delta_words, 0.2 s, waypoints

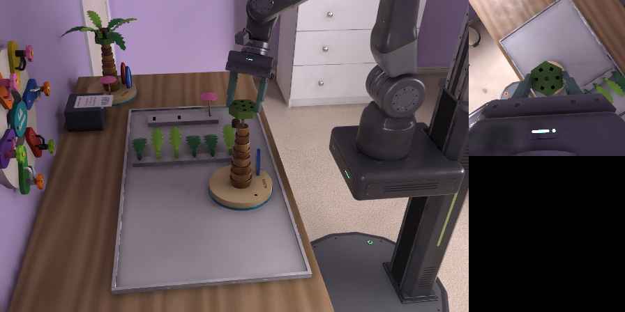R 32 576 1039, -18 87 -46, -93 1 37, 61. Base. Camera 838, 1 57 82, 100 -2 0

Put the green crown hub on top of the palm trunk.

R down 3 close 10 B500500500
